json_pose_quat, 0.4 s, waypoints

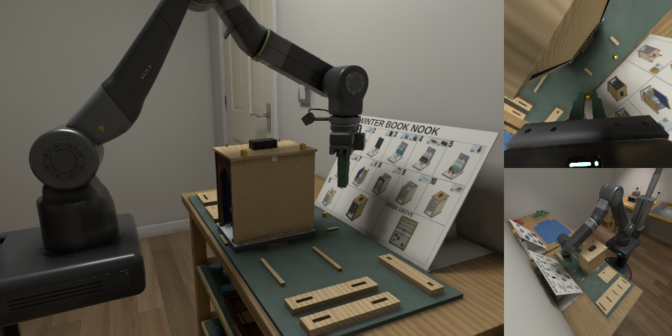R 636 -116 141, 0 -1 -100, 72 70 0, 13. Base. Camera 143 -770 377, 36 90 -24, 92 -38 -3
{"arm": {"position": [0.636, -0.116, 0.141], "rotation": [0.003, 0.388, 0.922, -0.002], "gripper": 0.013}, "base": [0.000, 0.000, 0.000]}

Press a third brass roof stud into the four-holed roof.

{"arm": {"position": [0.601, -0.069, 0.242], "rotation": [0.002, 0.388, 0.922, -0.002], "gripper": 0.000}}
